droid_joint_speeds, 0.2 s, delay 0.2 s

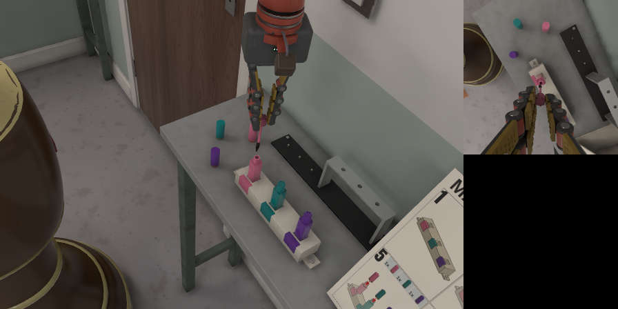R joints 37 13 28 91 0 48 -97, 483 -345 209, 0 0 -100, 86 -50 1, 14. Torso joints 261. Base. Camera 92 -730 729, 43 50 -76, 81 -59 7

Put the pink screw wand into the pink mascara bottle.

[0.00, 0.04, 0.04, 0.01, 0.00, -0.10, 0.00, 0.93, 0.000, 0.000, 0.000, 0.00]
